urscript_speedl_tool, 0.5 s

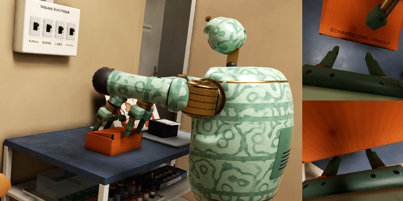R -190 386 1572, -37 91 18, -52 -4 -85, 66. L -37 339 1436, -26 95 16, 54 1 84, 70. Base. Camera 1317, 2 14 99, 99 -12 0

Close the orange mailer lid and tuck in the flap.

speedl(in_tool([0.009, -0.144, -0.163, 0.07, 0.16, -0.24]), a=5) # right
rq_move(131) # right
speedl(in_tool([0.035, -0.030, -0.052, -0.08, -0.22, 0.04]), a=5) # left
rq_move(201) # left
set_base([0.000, 0.000, 0.000])
